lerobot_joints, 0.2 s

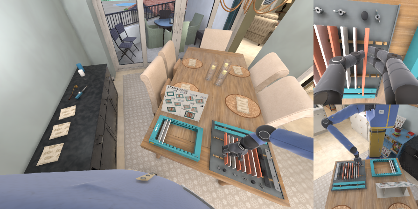R joints 72 63 -110 110 -56 -19 44, 560 -409 85, 1 4 -100, 1 100 4, 1, tips 0 -12 176, 15 12 178, -15 11 178. Torso joints 928. Base. Camera 129 18 976, 61 24 -76, 35 -94 -1
{"j1.pos": 71.8, "j2.pos": 62.7, "j3.pos": -109.9, "j4.pos": 110.4, "j5.pos": -56.2, "j6.pos": -18.8, "j7.pos": 43.6, "grip.pos": 1, "thumb_x.pos": 0.0, "thumb_y.pos": -12.0, "thumb_z.pos": 175.6, "index_x.pos": 15.2, "index_y.pos": 11.5, "index_z.pos": 177.5, "middle_x.pos": -15.2, "middle_y.pos": 11.4, "middle_z.pos": 178.0, "t1.pos": 928.1, "forward.pos": 0.0, "left.pos": 0.0, "turn_left.pos": 0.0}

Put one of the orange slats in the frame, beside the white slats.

{"j1.pos": 74.3, "j2.pos": 63.4, "j3.pos": -108.8, "j4.pos": 113.7, "j5.pos": -59.5, "j6.pos": -17.2, "j7.pos": 46.6, "grip.pos": 0, "thumb_x.pos": 0.0, "thumb_y.pos": 8.5, "thumb_z.pos": 166.0, "index_x.pos": 15.2, "index_y.pos": -4.2, "index_z.pos": 170.8, "middle_x.pos": -15.2, "middle_y.pos": -5.3, "middle_z.pos": 170.9, "t1.pos": 927.6, "forward.pos": 0.0, "left.pos": 0.3, "turn_left.pos": 0.0}
